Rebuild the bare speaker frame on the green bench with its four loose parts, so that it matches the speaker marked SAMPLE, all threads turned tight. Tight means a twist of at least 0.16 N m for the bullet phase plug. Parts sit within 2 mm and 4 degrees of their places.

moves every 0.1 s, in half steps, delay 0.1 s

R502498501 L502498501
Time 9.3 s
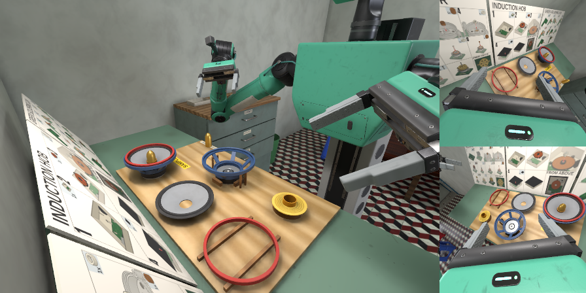C526 R497536423488555418403512522110e500580524 L535534313417553515502475597110e657553281

B497496503
B490487509
B482475518
B474464525
B469456529
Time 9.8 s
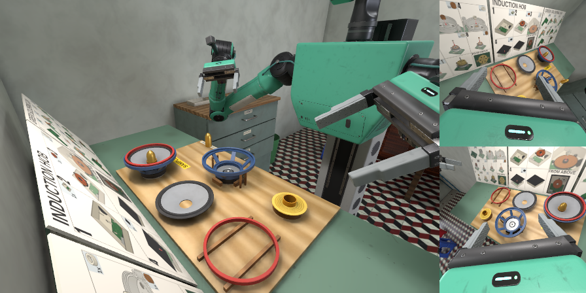C526 R499536427491556417402512519110e498580527 L541534319416553513499475597110e662553289

R500500506 B468454531
B470456531
B474463526
B480473519
B489486510
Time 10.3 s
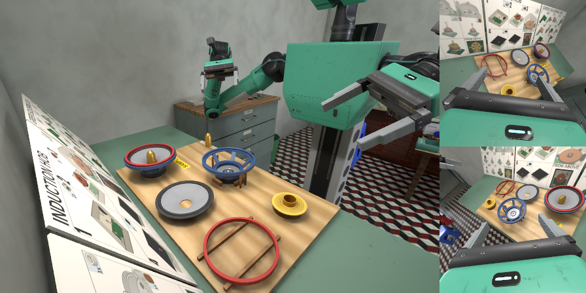C526 R500536443500555417401512508110e489580541 L554534340415553503488475596110e678553322

hold
hold
hold
hold
hold
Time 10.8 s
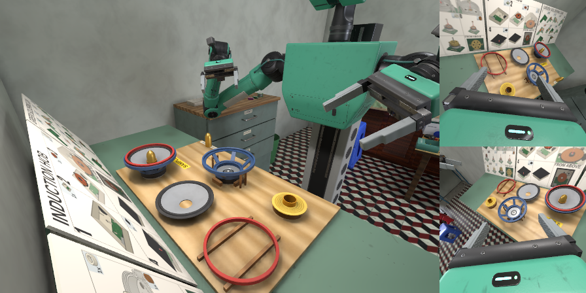C526 R501536443501556417401512507110e488580543 L555534340415553503487475596110e680553327

hold
hold
hold
hold
R500500500500500500460 L501500503500500500460
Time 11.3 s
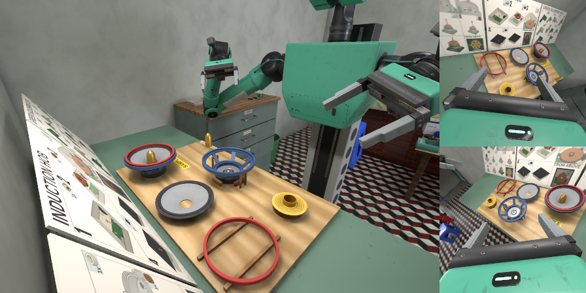C526 R501536444501556417401512507110e488580543 L555534341415553503487475596110e680553328

R495506493504496502500 L498512508497504496460
R488514480507492504500 L492530516493508492460
R476526463511486505500 L483554525488512487473
R467534450513482509500 L475576532487518482500
R460542442517478511500 L472588537484522478500
